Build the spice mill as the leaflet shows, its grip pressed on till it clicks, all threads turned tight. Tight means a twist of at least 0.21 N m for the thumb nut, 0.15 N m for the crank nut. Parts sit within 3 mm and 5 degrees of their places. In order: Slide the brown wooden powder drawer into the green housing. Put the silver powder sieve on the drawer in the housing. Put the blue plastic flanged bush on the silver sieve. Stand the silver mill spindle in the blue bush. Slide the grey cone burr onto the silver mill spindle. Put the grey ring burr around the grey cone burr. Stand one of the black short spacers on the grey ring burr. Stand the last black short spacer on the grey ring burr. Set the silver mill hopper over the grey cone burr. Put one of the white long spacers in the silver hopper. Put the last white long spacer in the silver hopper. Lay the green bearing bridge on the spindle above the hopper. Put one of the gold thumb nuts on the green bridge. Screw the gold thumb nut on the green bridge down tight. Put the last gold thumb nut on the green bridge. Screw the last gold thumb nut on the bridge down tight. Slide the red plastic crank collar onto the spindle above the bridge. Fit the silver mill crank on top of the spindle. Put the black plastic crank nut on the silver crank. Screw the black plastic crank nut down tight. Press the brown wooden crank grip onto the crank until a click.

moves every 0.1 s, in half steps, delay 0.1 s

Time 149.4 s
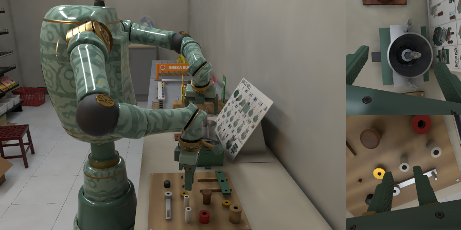C520 R515634448499600500479500402030e461557404 L531602538511589544597499477098e512539580

L461500612482500505500e492512646
L459502610484500505500e476516647
L459502610484498505500e460518642
L461502610484498505500e444520640
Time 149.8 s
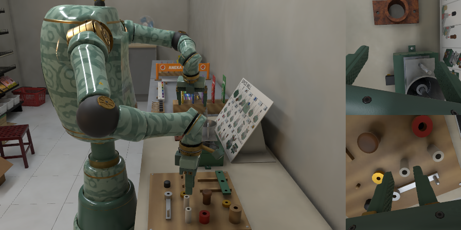C520 R515636447500600500478500402030e461558404 L521602565508595530597499478098e508541620

L461502610484500505500e428518635
L459504612484500505500e410518630
L459502610484500505500
L461502608484500505500
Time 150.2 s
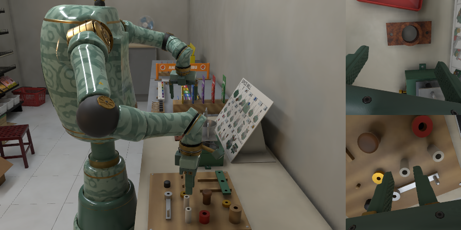C520 R515636447500600500478500402030e461558404 L513602589505598517597499478098e489545648

L463502609484500505500
L463500607484498505500
L464500601486498503500
L470500583488500501500
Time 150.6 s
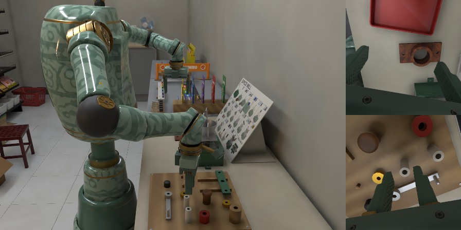C520 R515636448500600500478500402030e461558404 L505603612501600505598500478098e462540667

L479500561492500502500
L491500534496500502500
hold
hold
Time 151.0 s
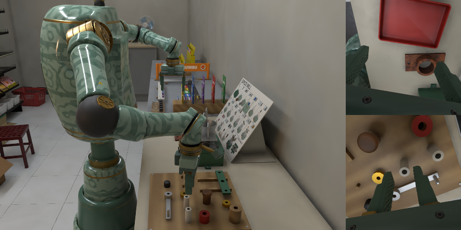C520 R515636447500600500478500402030e461558404 L502603620500600501598500478098e452536670

hold
L498498500
hold
R496510502
